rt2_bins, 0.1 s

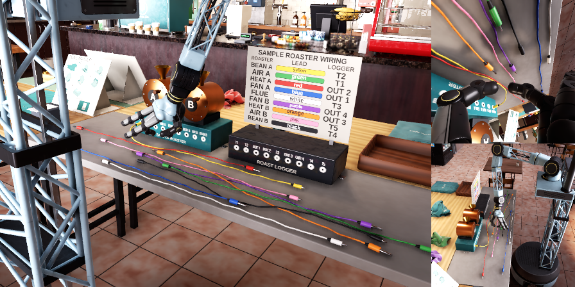R 492 184 94, -3 49 -87, -89 38 25, 17, tips 0 -21 158, 30 122 159, 0 19 160, -30 125 157. Base. Camera -430 -820 586, 73 58 -36, 62 -78 3

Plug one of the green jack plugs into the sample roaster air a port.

0 123 112 127 126 122 146 226 128 128 128 128 128 128 128 128 128 128 128 128 128 128 128
